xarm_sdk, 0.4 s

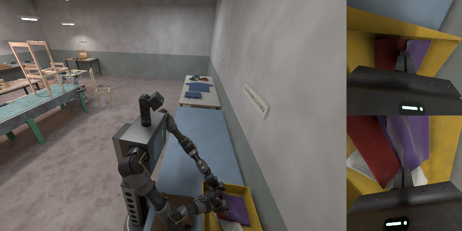R 651 -94 64, 60 5 -80, 80 7 60, 3. L 637 52 53, 59 6 -80, 80 7 60, 3. Base. Camera 389 -711 1180, -19 84 -50, 97 24 2
right.set_servo_cartesian([650.6, -94.2, 63.5, 143.2, 0.1, 94.9])
right.set_gripper_position(26)
left.set_servo_cartesian([637.2, 52.4, 52.8, 143.4, 0.0, 95.4])
left.set_gripper_position(25)
base.move(0.0, 0.0, 0.0)

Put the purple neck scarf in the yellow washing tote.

right.set_servo_cartesian([637.9, -95.4, 56.8, 143.9, 0.1, 94.9])
right.set_gripper_position(1)
left.set_servo_cartesian([625.2, 51.3, 44.1, 144.0, -0.1, 94.9])
left.set_gripper_position(0)
